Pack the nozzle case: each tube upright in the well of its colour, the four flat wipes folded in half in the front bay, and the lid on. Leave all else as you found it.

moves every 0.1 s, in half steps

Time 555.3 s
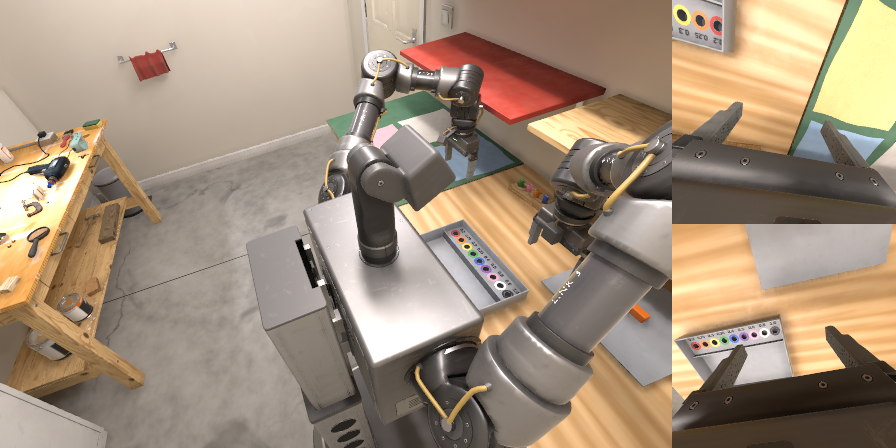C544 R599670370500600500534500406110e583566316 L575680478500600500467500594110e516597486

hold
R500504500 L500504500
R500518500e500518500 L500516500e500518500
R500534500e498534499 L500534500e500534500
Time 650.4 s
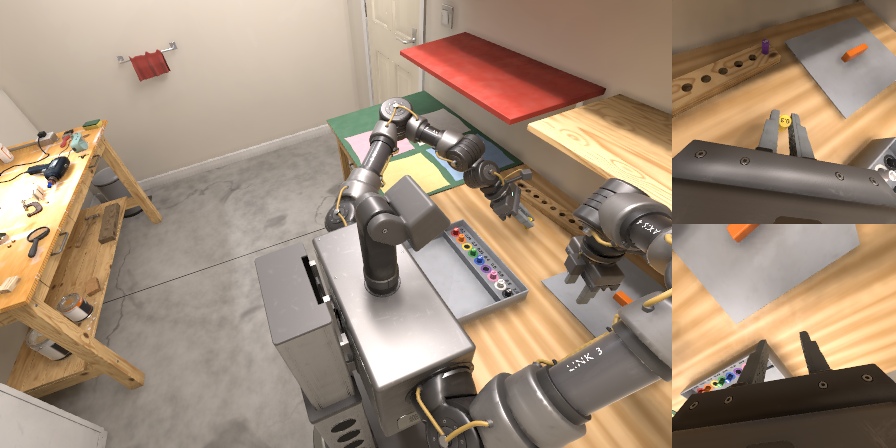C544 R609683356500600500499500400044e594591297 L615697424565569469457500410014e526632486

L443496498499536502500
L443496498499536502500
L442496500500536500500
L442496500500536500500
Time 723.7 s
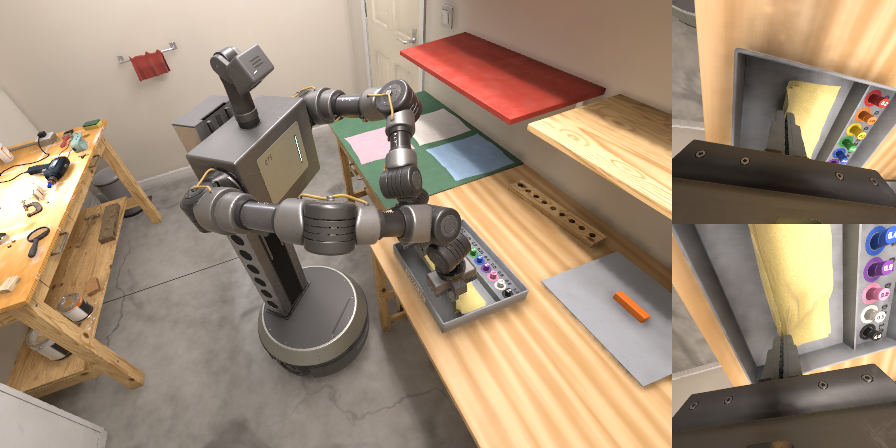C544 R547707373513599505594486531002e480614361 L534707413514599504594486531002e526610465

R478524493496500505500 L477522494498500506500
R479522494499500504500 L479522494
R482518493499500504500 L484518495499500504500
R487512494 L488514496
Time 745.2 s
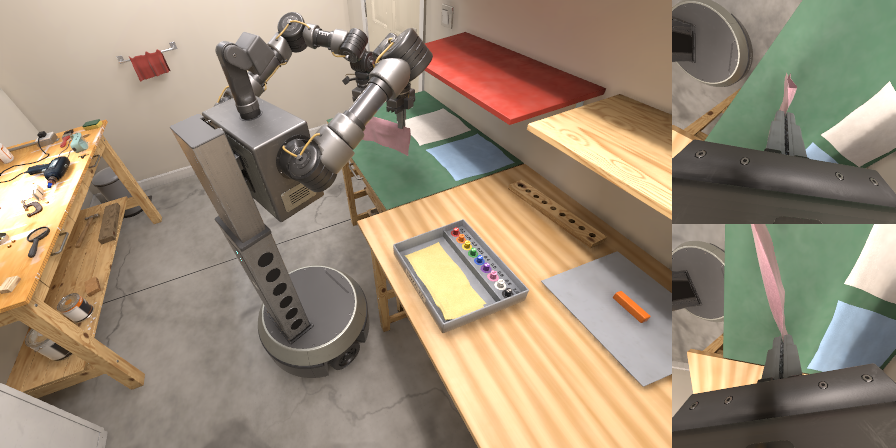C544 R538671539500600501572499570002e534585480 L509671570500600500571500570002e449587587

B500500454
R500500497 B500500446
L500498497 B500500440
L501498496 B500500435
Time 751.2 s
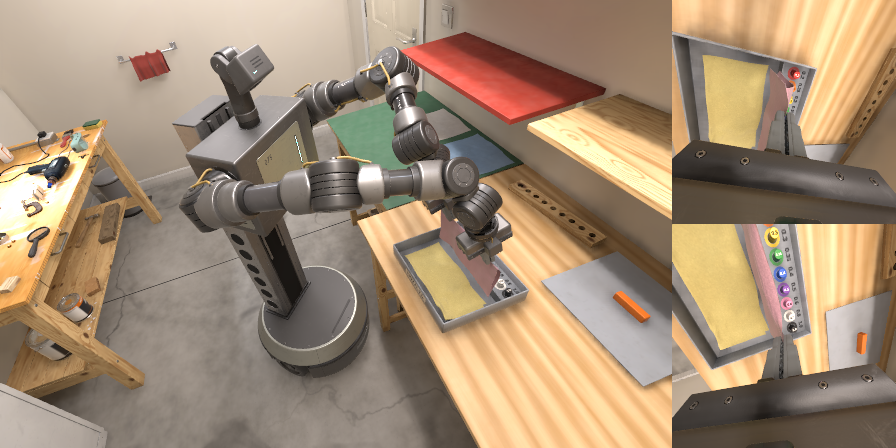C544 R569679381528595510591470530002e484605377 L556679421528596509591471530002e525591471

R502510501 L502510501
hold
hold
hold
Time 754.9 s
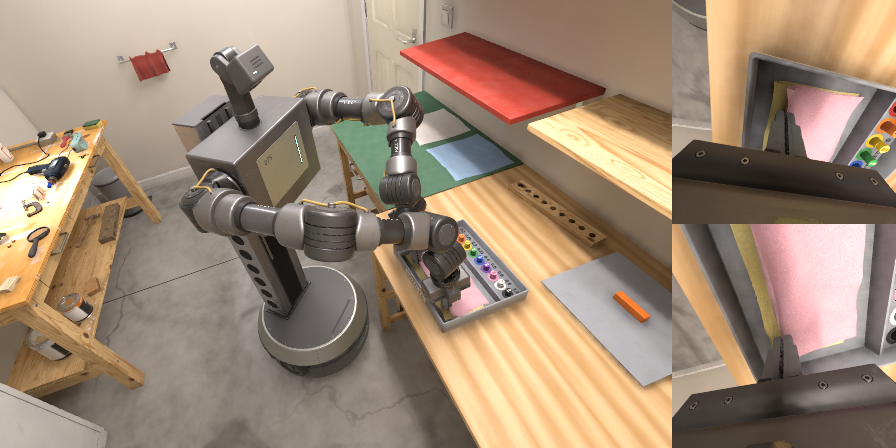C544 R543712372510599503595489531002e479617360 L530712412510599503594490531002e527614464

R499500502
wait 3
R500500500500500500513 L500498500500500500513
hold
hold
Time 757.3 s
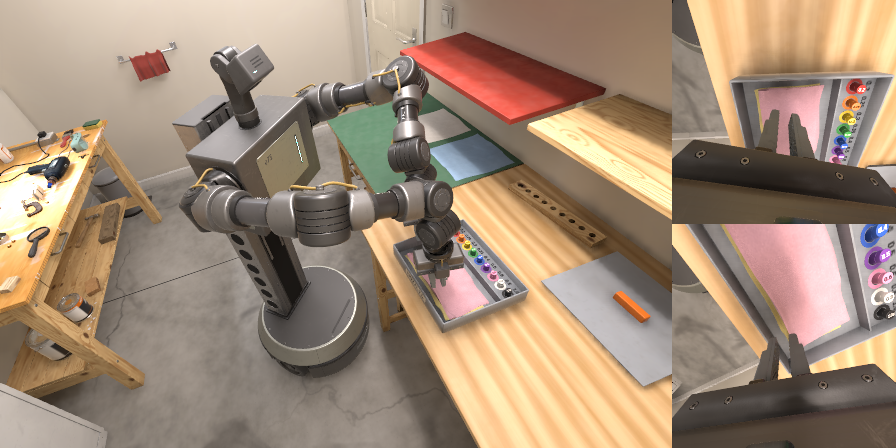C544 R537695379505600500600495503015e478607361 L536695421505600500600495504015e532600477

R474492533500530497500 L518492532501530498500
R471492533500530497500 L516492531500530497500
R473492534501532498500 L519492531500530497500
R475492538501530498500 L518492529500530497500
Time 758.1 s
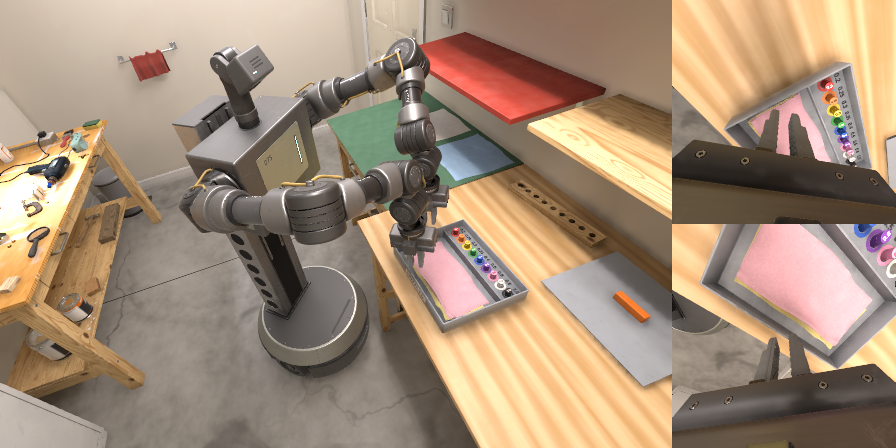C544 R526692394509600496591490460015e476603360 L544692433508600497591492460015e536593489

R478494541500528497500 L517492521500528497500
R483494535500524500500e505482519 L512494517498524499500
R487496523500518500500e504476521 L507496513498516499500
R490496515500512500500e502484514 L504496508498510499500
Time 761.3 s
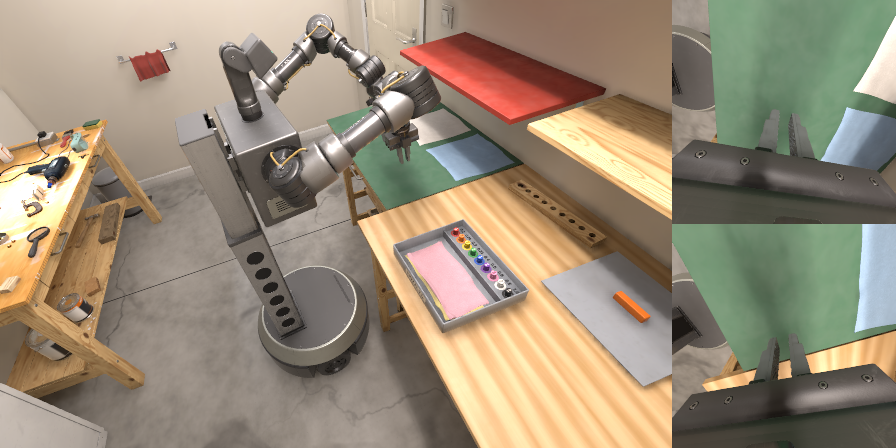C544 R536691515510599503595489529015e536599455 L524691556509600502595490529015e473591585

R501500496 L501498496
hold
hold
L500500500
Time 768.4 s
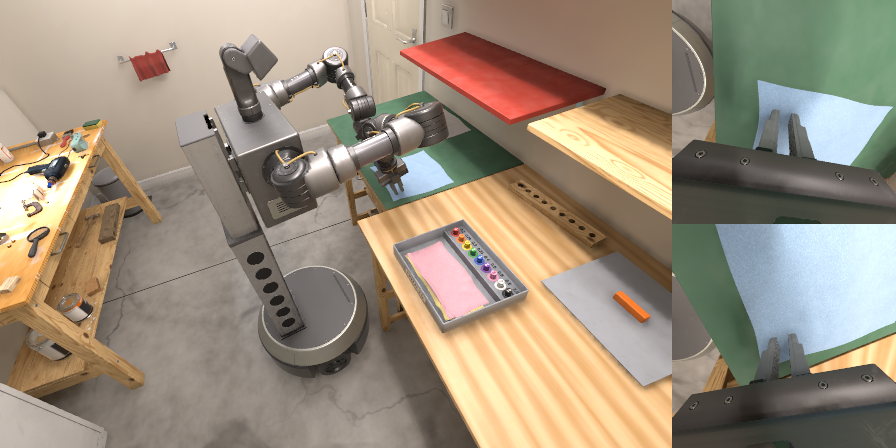C544 R528715500526596509592472529015e542620452 L516715541526596508591473530014e481620586

hold
R500496500499500502500e499488502 L499496502
R503488502499500504500e497476500 L502488501499500504500
R512478504498500506500e498462493 L512476504497500508500
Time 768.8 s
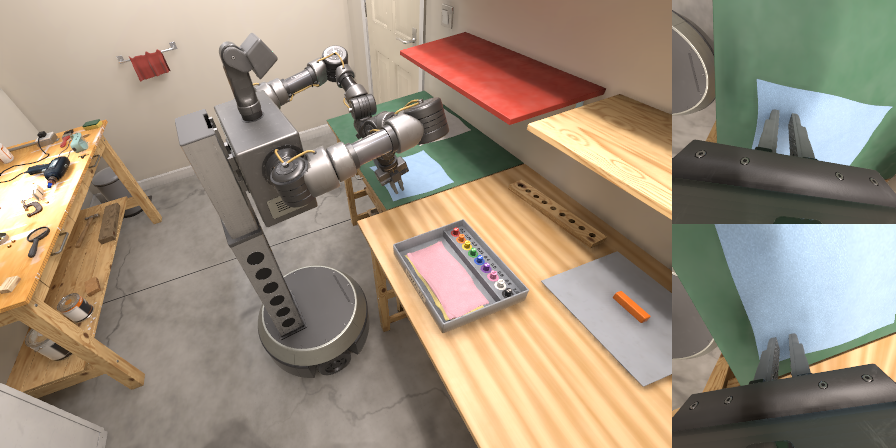C544 R529714500524597508592475530015e542618452 L516714541524597508592475530015e481619586

R522472507497500510500e500466484 L522472507497500510500
R533474511497500513500e503476477 L533474511496502512500
R538482510497502513500 L537482511496502512500
R533490511497502510500 L533490511497500510500
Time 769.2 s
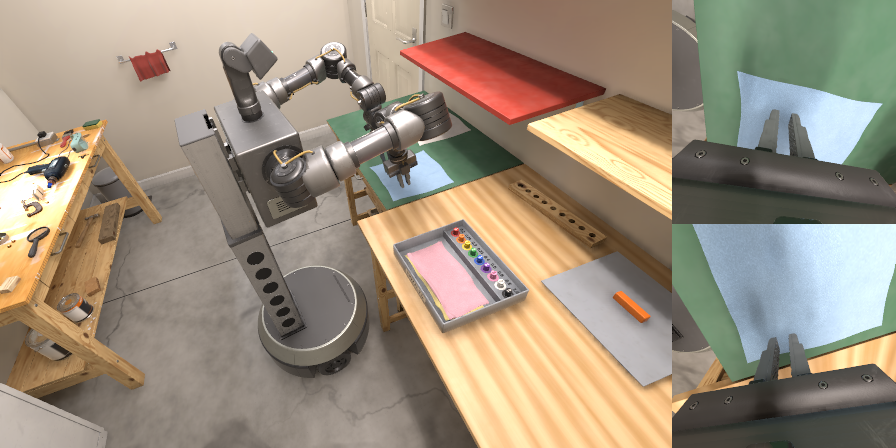C544 R535709502516599505594483529015e543612449 L523709543515599504594484530015e481616585

R519494508498500506500 L521494506498500506500
R508498503
L502498501500500500500
hold
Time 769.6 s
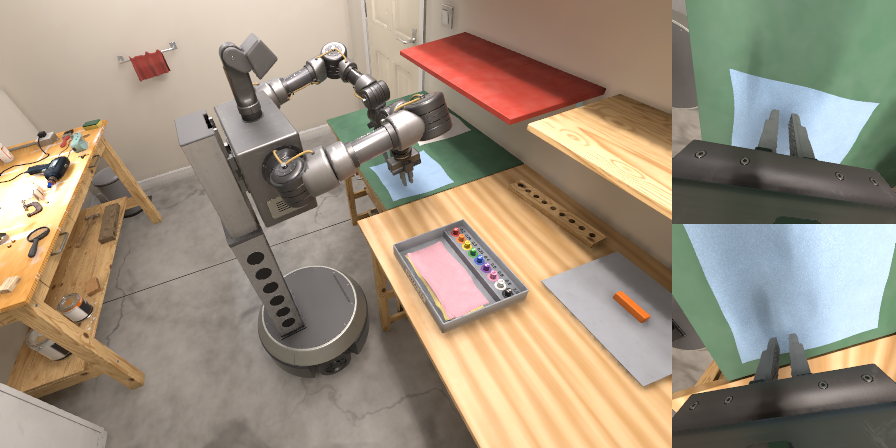C544 R537709503514599505594485530015e543612448 L525708544514599504594486530015e481615585

hold
R507500501499500504525 L506502502499500504525
R518500504498500506500 L516502505498500506500
R534502509497500510500 L532502508497500510500
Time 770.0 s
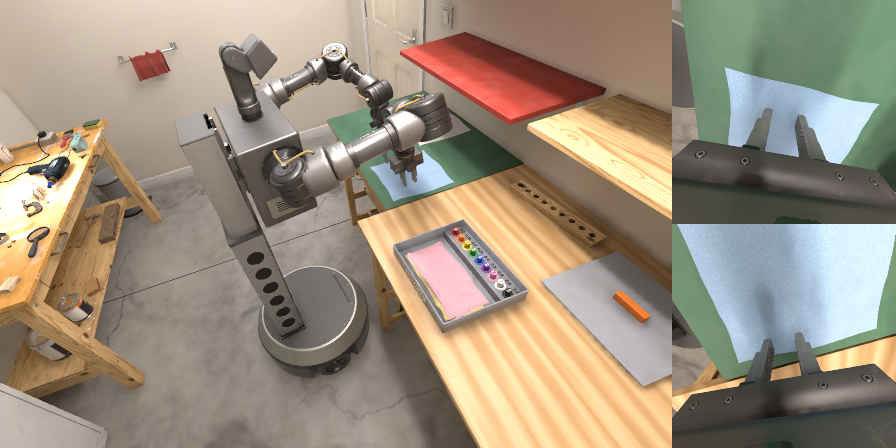C544 R540709504511599504595488530038e543613448 L527709544510599503595489530039e482616584

R544504512495500516500 L544504512496500515500
R543510514495500516500 L544510512496500515500
R536518513496500512500 L537518511496500512500
R519526508 L521526509
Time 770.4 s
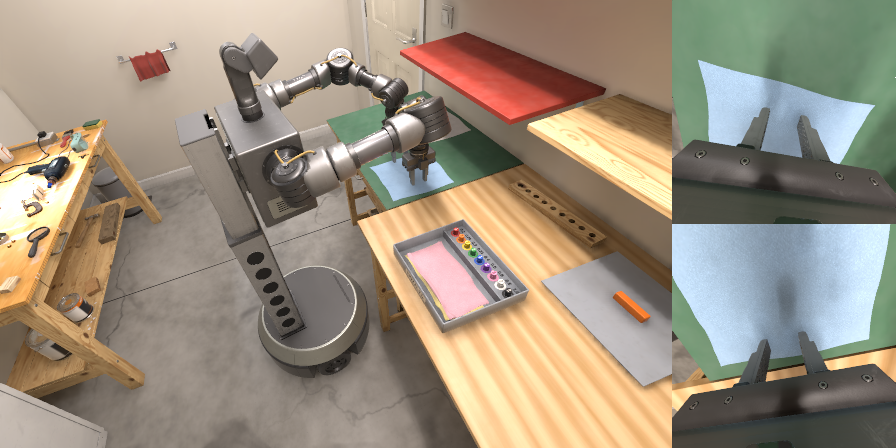C544 R548712506500600500595500530040e543616450 L536712547500600500595500530040e486619576

R506530505 L508530506
R500524503 L500524503500500500500
R499514502 L500514500
R500506500 L502506501
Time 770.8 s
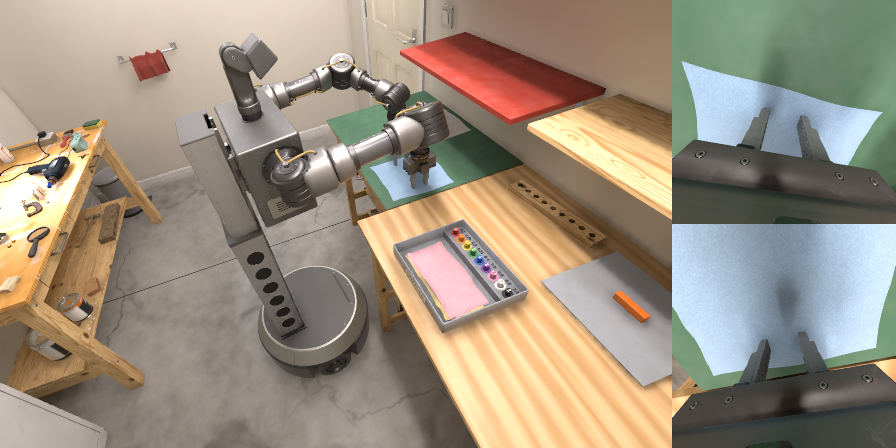C544 R548716507501600500595499530040e543620452 L536716547500600499595501530040e487623575

L500502500
hold
hold
hold
R500502500 L500500500
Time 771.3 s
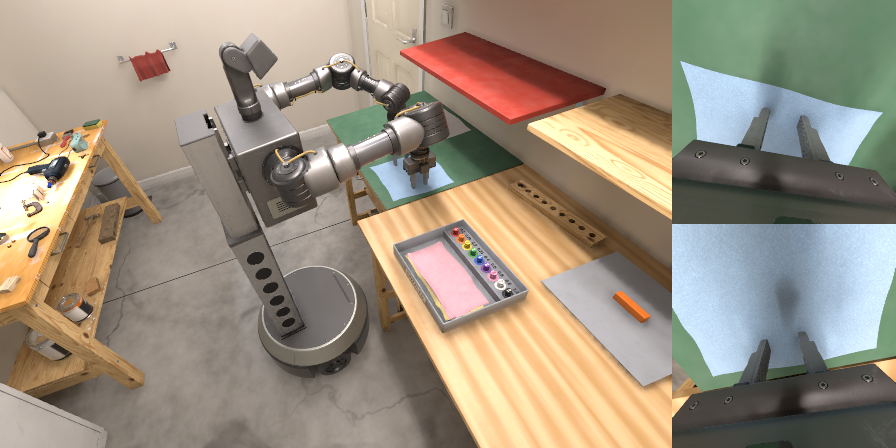C544 R548716507501600500595499530040e543620452 L536716547500600500595500530040e487623575

L500502500
R500504500 L500504500
L500506500
R500504500
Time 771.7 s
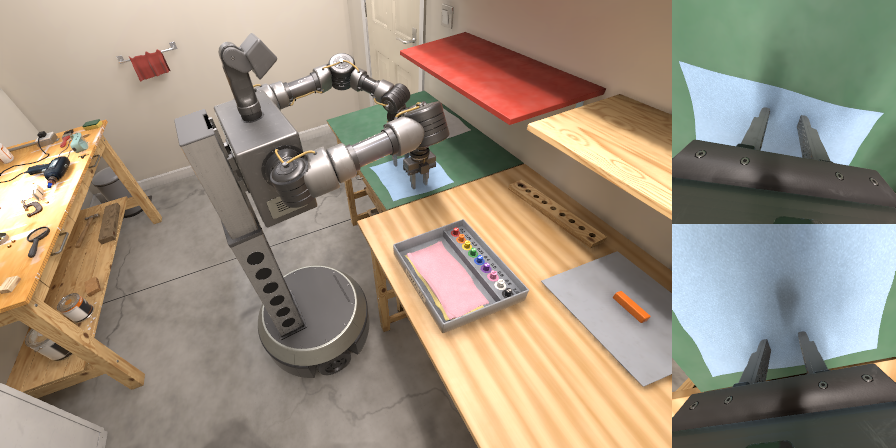C544 R548716507501600500595499530040e543620452 L536717547500600500595500530040e487623575

L500506500
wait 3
R500504500500500500460 L500504500500500500490
L500504500500500500490
L500504500500500500490
L500504500500500500490
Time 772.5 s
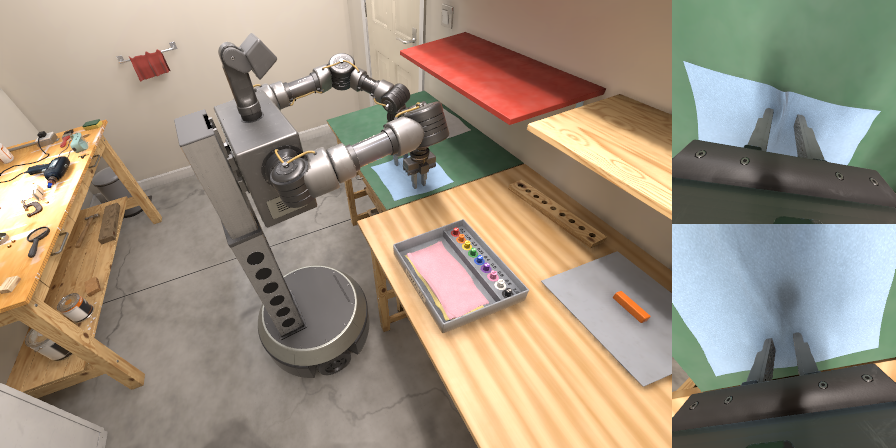C544 R548717507500600500595500530020e543620452 L536717547500600500595500530028e487623575

L500506500500500500490
L502504501500500500490
L502504501500500500490
L502506501500500500491
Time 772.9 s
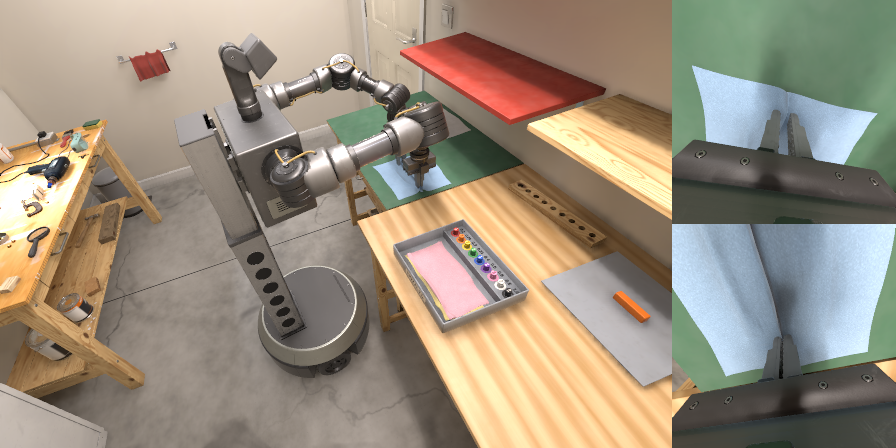C544 R548717507501600500595499530002e543620452 L536717547500600500595500530012e487623575

L500506500500500500494
L500504500
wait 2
R503506500 L502506501
hold
R502504501 L502504501
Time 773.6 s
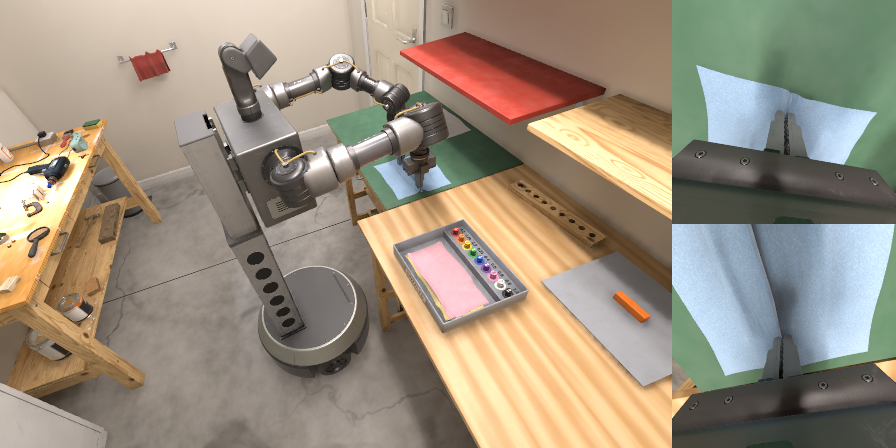C544 R548717507501600500595499530002e543620452 L536717547500600500595500530003e487623575

hold
L502506501
hold
hold
L502504501
hold
L502506501500500500495
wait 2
L503504502
R501506498
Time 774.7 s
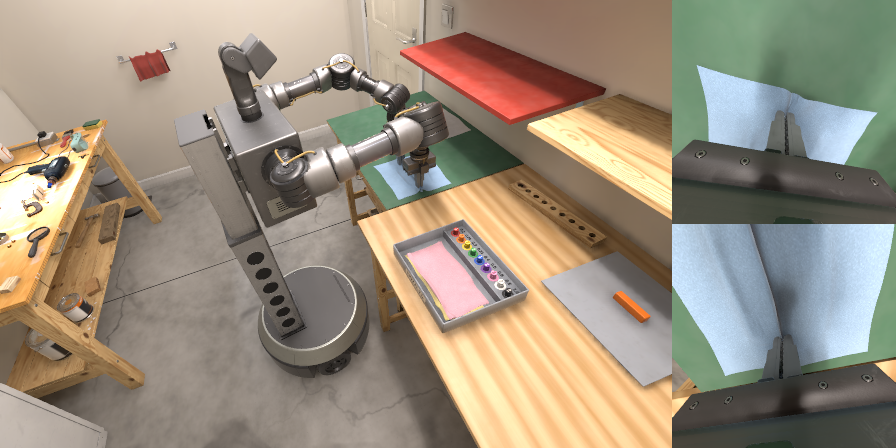C544 R548717507501600500595499530002e543620452 L536717547500600500595500530002e487623575

hold
R503504500 L502506501
hold
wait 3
R500502500 L502502501
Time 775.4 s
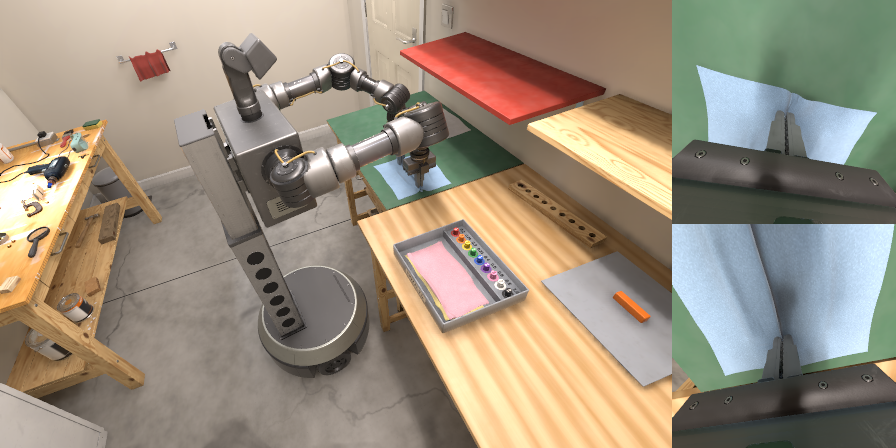C544 R548717507501600500595499530002e543620452 L536717547500600500595500530002e487623575

R500498500 L502496501
R503488500 L502486501
R501476498 L500476500
R498466499 L498466499
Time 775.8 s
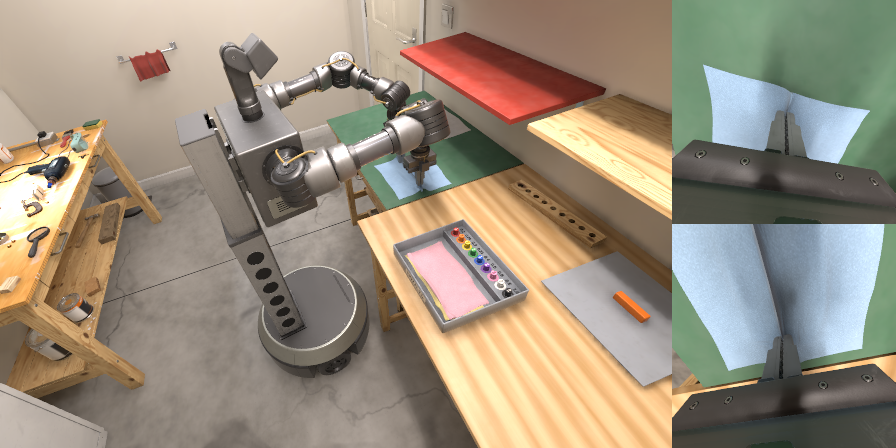C544 R549713507501600500595499530002e543619451 L536713547500600500595500530002e487621575

R498460499 L498460499
R500452500 L499450502
R502444501 L499444502
R500442500 L498442499e492446494
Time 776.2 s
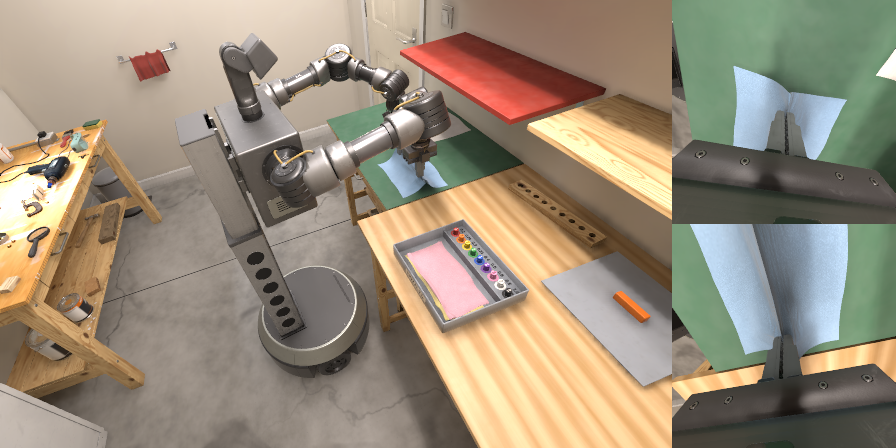C544 R549702507501600500595499530002e542612450 L536702547500600500595500531002e485615576

R498440499 L498440499e492442491
R498440499e488452496 L498440499e491450493
R500442500500498500500e483442499 L498442499499498502500e491458495
R502442501e483444499 L497442500499496502500e488454493
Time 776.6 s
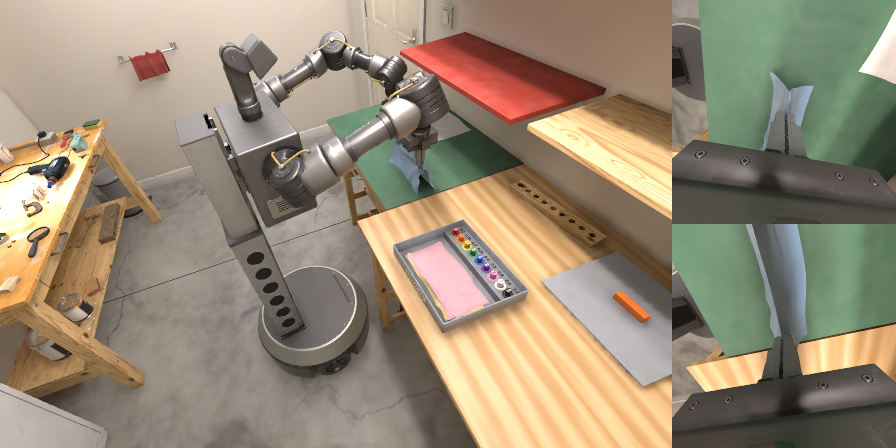C544 R549690507501600501595499531002e540602449 L536690547500600499595500531002e483604574

R502444501499494502500e485454496 L496444499500494500500e486450492
R503448500499490502500 L488448496500490500500e485458496
R504452498500486500500 L483452492500486500500e486466502
R504454501500482500500 L479454491500482500500e483462502
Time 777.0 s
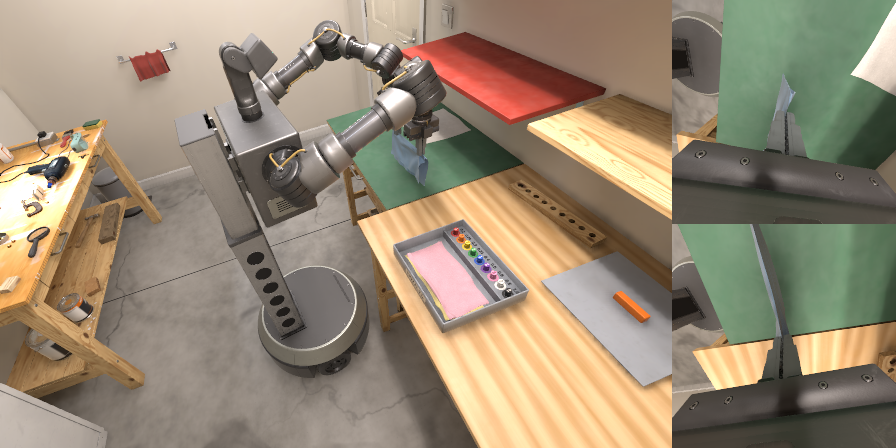C544 R549679507500600500592500539002e537593448 L533679546500600500592500539002e480595574

R506456502500480500500 L479456491500480500500e481458498
R504464501500482500500 L482462491500482500500
R503470500500486500500 L485470490499486502500
R503482500500490500500 L489482494500492503500
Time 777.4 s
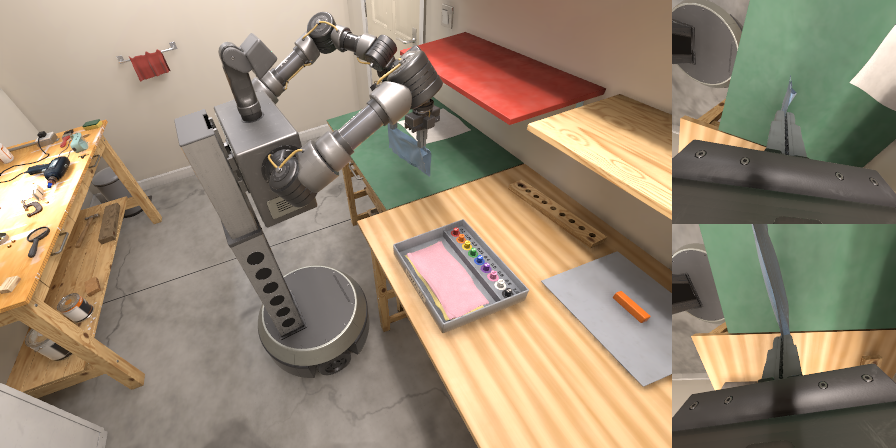C544 R550671507500600501587500549002e534588448 L530671544500600499587500550002e477588574

R504488501 L494490498502496501500
R502496501500498500500 L498496499500498500500
hold
hold
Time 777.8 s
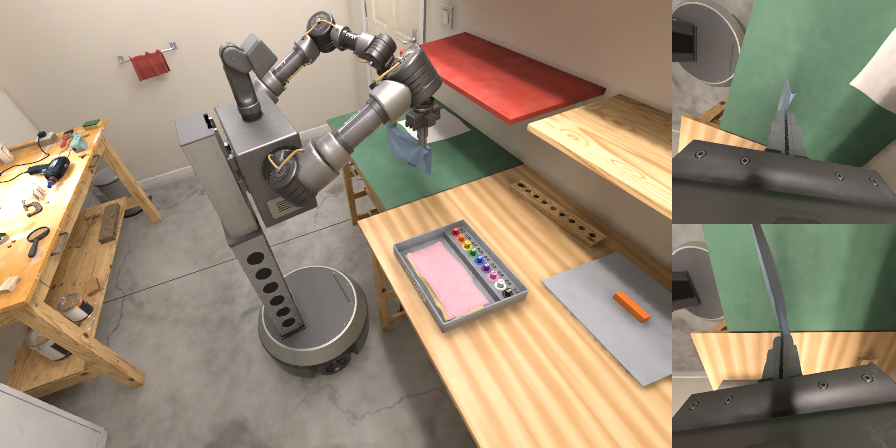C544 R550670507500600501586500551002e534587448 L529670544500600500586500551002e476587574

hold
hold
hold
hold
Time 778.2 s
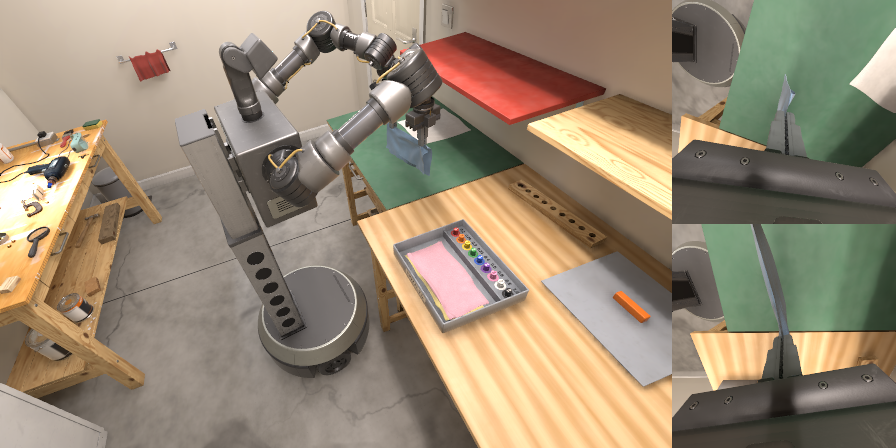C544 R550671507500600501586500551002e534587448 L529671544500600500586500551002e476587574

hold
hold
hold
hold
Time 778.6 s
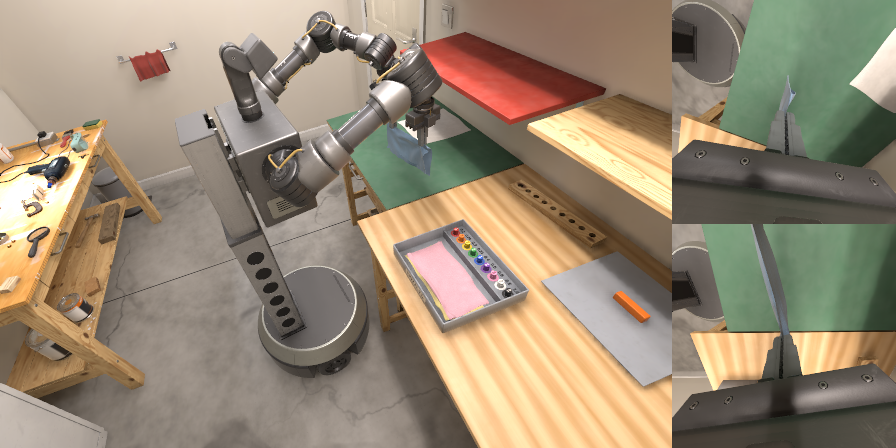C544 R550671507500600501586500551002e534587448 L529671544500600500586500551002e476587574

hold
hold
hold
hold
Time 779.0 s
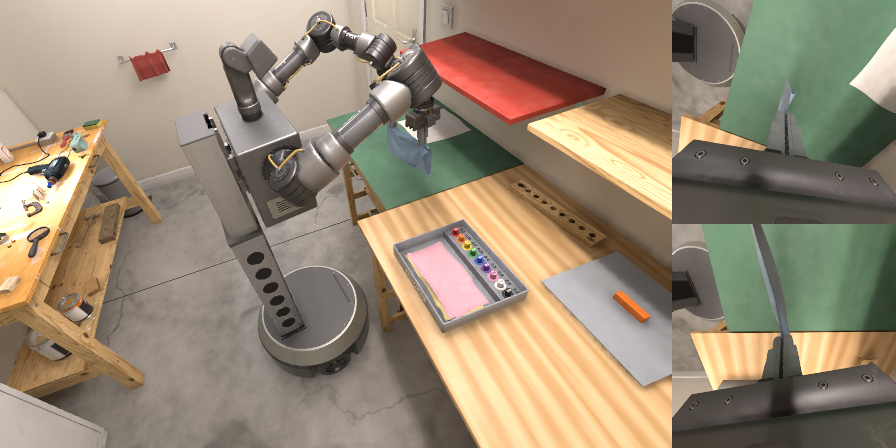C544 R550671507500600501586500551002e534587448 L529671544500600500586500551002e476587574

B500500499
B500500493
B500500482
B500500470
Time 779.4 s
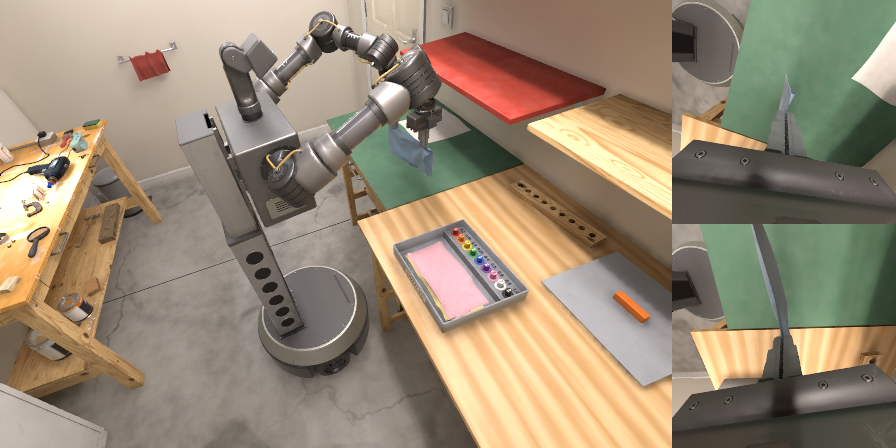C544 R551671503500600500588500548002e533587445 L531671540500600499588500548002e479587573

R502500494 L501498496 B500500460
B500500452
L501500496 B500500443
B500500436
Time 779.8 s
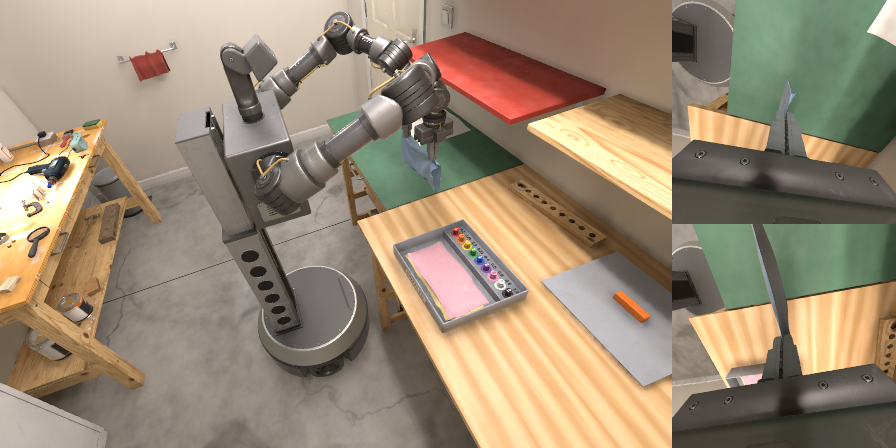C544 R554671480500600501594500534002e528587428 L541671520500600500594501534002e492587562

B500500430
R500498497 B500500426
B500500421
B500500420
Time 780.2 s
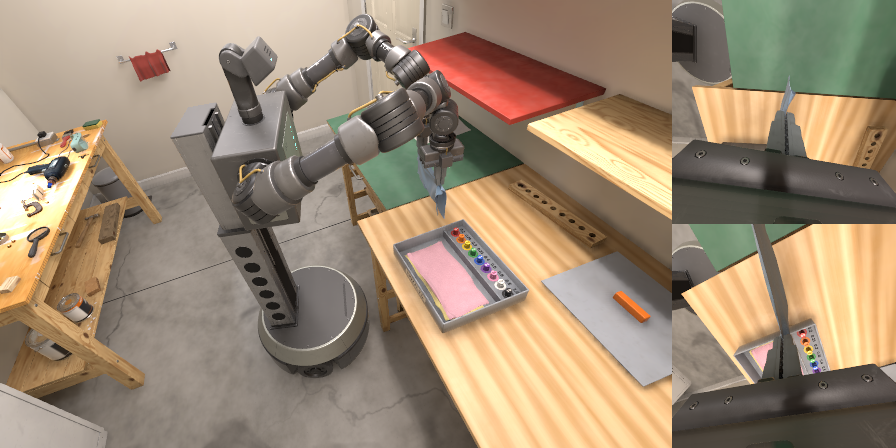C544 R553671447500600501599500512002e515587403 L548671489499600500599501512002e510587541

R498500499 L498498499 B500500421
B500500421
B500500422
B500500427
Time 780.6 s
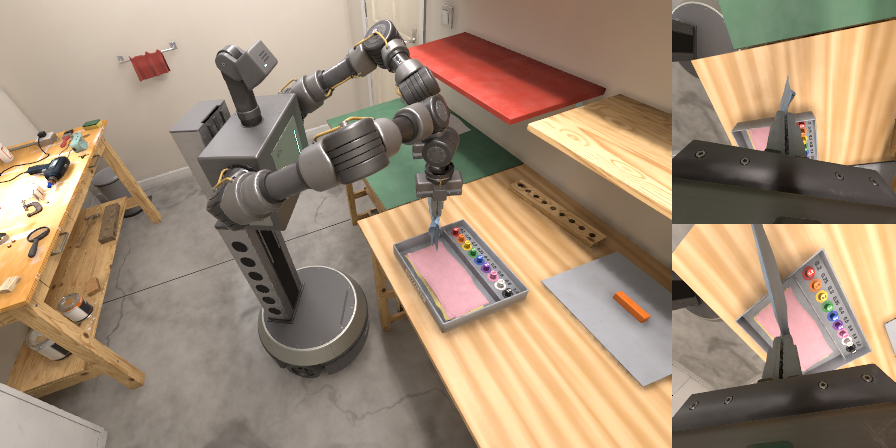C544 R544671418500600501600500491002e496587380 L548671461499600500600501491002e523587516

B500500432
B500500438
B500500447
B500500456
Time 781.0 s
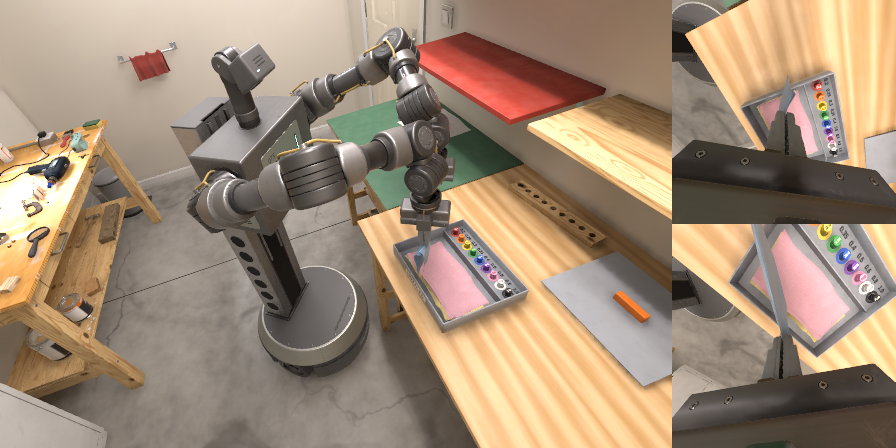C544 R532671394501600501596500473002e477587366 L544670435500600500596501473002e529587494

L502500504 B500500464
R500500503 B500500475
B500500486
R502500504 L501500506
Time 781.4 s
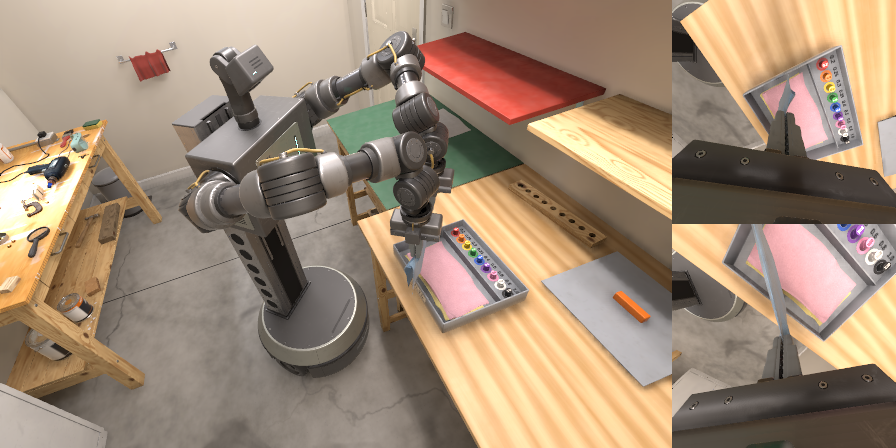C544 R525671385501600501594500465002e468587361 L540671424500600500594500465002e531587484

hold
hold
hold
hold
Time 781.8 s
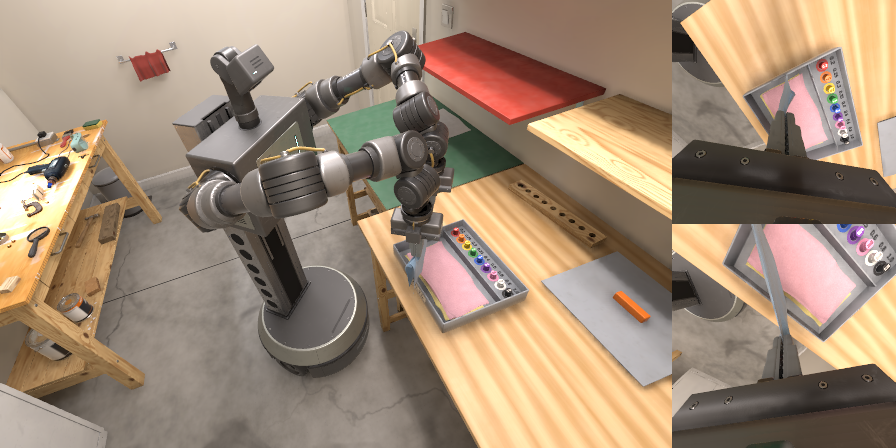C544 R525671385501600500594500465002e469587361 L540671425499600500594500465002e531587485

hold
hold
hold
R506500499500498500500 L502500501500498500500
R510500497498496499500 L503500500500496497500e496492502
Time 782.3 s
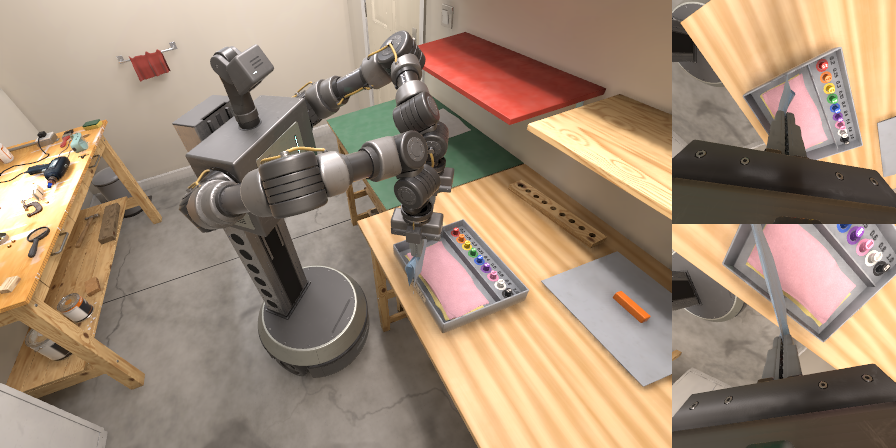C544 R526671385501600500594500465002e469587361 L541671425499600500594500466002e531587485

R519500495498490496500 L506500499498490496500e493486502
R528498494498486493500 L510498500499486494500
R536498493498482493500 L513498500498482493500
R543498491499480492500 L514498498496480492500
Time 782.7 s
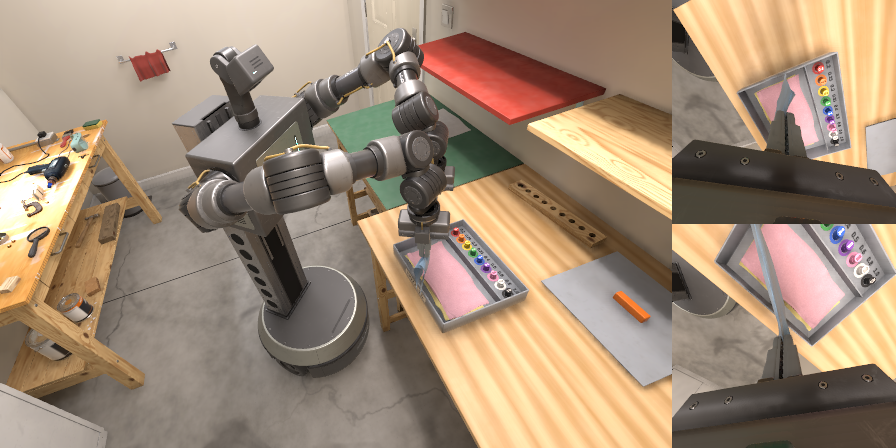C544 R531670384504600499597496475002e471588364 L542670425503600499597496475002e530586485

R545500492497480490500 L514500498499480492500
R543500491497480490500 L512500497499480492500
R543498491497480490500 L512498497499480492500
R543498494499480492500 L512498497499480492500
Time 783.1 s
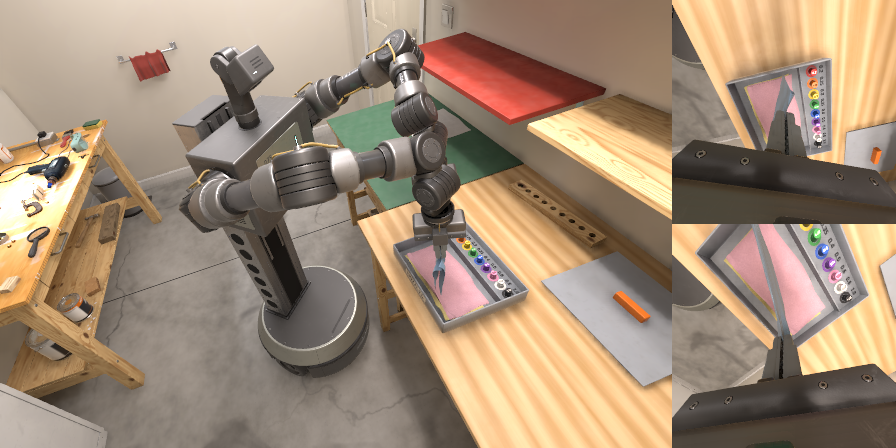C544 R541670382511599499599489490002e473589367 L545670424510600499599490490002e530586485

R543498494499480492500 L514500496500480490500
R545500495500480490500 L512500494500478490500e490496484
R545500495500478490500 L513500493499478492500e484490482
R543498494500478490500 L513498493499480492500e479484481
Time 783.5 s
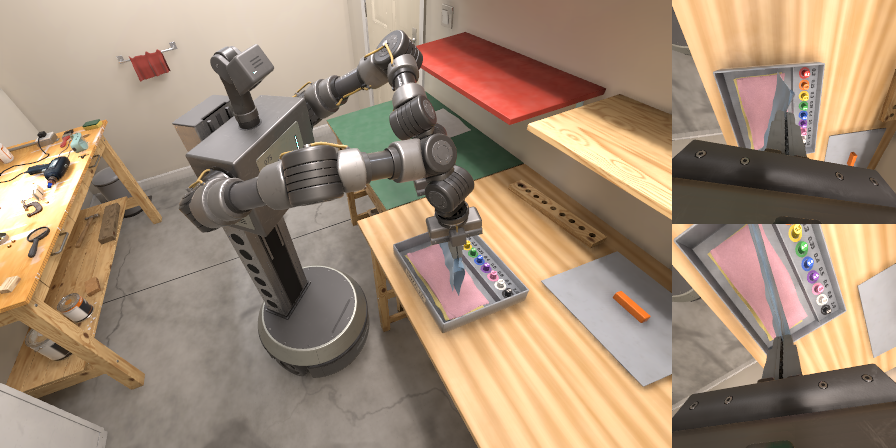C544 R550670381517599501598483505002e476591371 L548670423516599500599484505002e528585482

R544498496500480490500 L513498493502480491500
R544498496500480490500 L513498493502480491500
R544500496502480491500 L513500493502480491500
R544500496502480491500 L513500493502480491500
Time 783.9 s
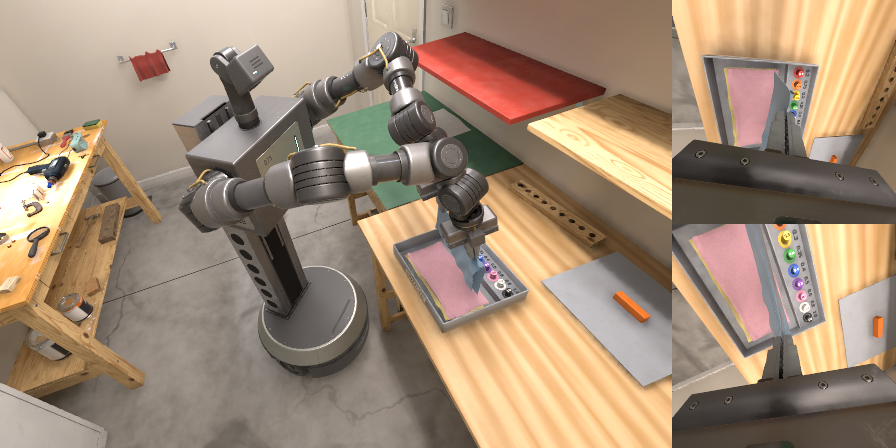C544 R559670380523597505595477519002e479595375 L551670421522597504595477519002e525585477

R541506500502482491500 L513506493502480491500
R534514502502486491500 L512514494501484493500
R524528501502492494500 L512526497502492494500
R516534502501496496500 L512536502501496496500
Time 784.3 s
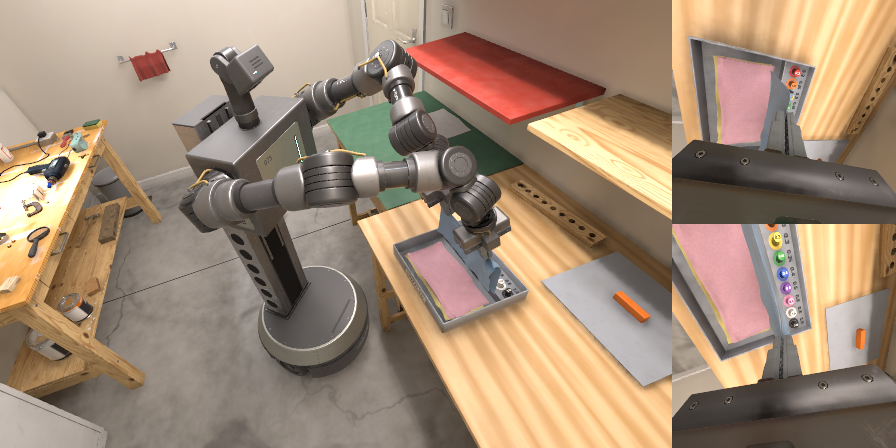C544 R567673380527596509591471529002e483601377 L554673420527596508591472530002e523588472

R510536503 L509536502
R508526503 L508528503
R505518504 L503518502
R503510500500500497500 L502510501
